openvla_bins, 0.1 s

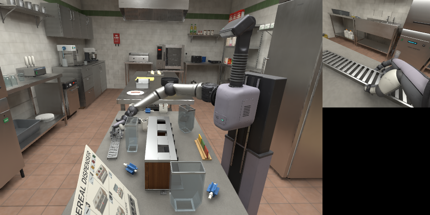R -278 185 1120, 6 94 -33, -99 2 -12, 27, tips 13 13 104, 14 69 106, 5 37 55, -9 34 50. Base. Camera 563, 2 -94 -33

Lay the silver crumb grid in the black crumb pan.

128 119 125 128 128 128 40 128 131 127 128 126 127 128 128 128 128 128 128 128 128 128
